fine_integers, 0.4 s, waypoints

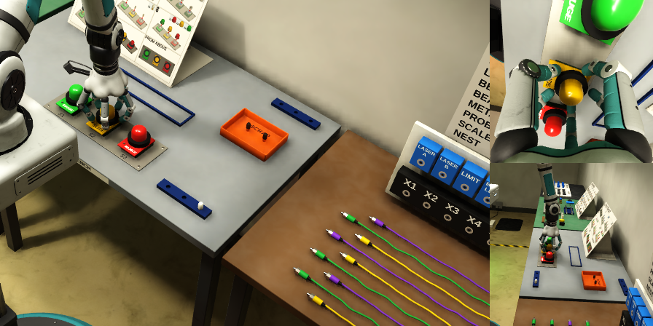R 483 178 43, 0 0 -100, 87 -49 0, 64, tips 0 -40 147, 38 -12 147, 24 32 147, -24 32 147, -38 -13 147. Base. Camera -356 -773 1214, 59 36 -72, 63 -77 13
48257,17777,4279,27094,15834,59,6386,0,-3977,14706,3802,-1222,14661,2377,3221,14695,-2368,3222,14677,-3817,-1287,14707,0,0,0

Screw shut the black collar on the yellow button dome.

48243,17740,4278,18097,25658,43,6442,0,-3970,14711,3763,-1244,14655,2402,3254,14688,-2333,3253,14671,-3790,-1286,14705,1,-4,0
